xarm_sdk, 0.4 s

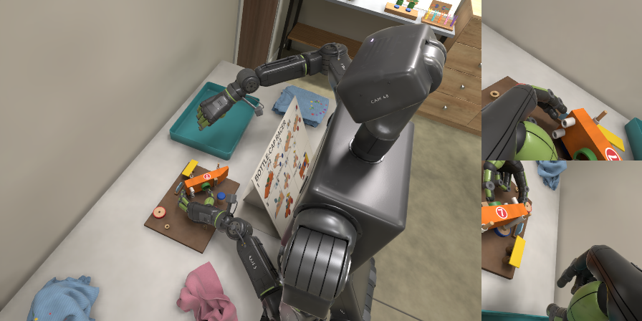R 481 -234 176, 41 -1 -91, 31 94 13, 13, tips 15 27 124, 15 67 125, 6 43 74, -10 40 66, -21 39 60. L 408 -29 69, 55 -74 -39, -81 -59 0, 64, tips 15 -7 124, 24 -86 126, 6 -86 125, -10 -41 63, -21 -39 58. Base. Camera 132 454 963, 17 -60 -78, -91 -40 11
right.set_servo_cartesian([481.1, -234.2, 175.8, 172.1, 22.9, 158.6])
right.set_gripper_position(116)
right.move_thumb(15.3, 26.9, 124.2)
right.move_index(15.4, 67.0, 125.4)
right.move_middle(6.1, 43.1, 74.3)
right.move_ring(-9.7, 40.4, 65.9)
right.move_little(-21.0, 39.2, 59.6)
left.set_servo_cartesian([407.5, -29.3, 69.1, -179.7, -67.1, -54.0])
left.set_gripper_position(570)
left.move_thumb(14.6, -6.9, 124.5)
left.move_index(24.2, -86.3, 125.5)
left.move_middle(6.2, -86.3, 125.1)
left.move_ring(-9.9, -41.4, 62.8)
left.move_little(-21.5, -39.0, 58.2)
base.move(0.0, 0.0, 0.0)

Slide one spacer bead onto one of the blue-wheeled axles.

right.set_servo_cartesian([480.5, -233.8, 176.3, 172.1, 23.0, 158.6])
right.set_gripper_position(117)
right.move_thumb(15.5, 27.0, 124.2)
right.move_index(14.5, 66.4, 125.9)
right.move_middle(5.7, 43.4, 73.8)
right.move_little(-20.7, 39.3, 59.7)
left.set_servo_cartesian([369.2, 0.7, 85.3, -179.6, -67.2, -54.1])
left.set_gripper_position(573)
left.move_thumb(14.1, -6.9, 124.5)
left.move_index(24.2, -86.9, 125.5)
left.move_middle(6.3, -86.9, 125.1)
left.move_ring(-9.9, -41.3, 65.4)
left.move_little(-21.2, -38.8, 59.1)
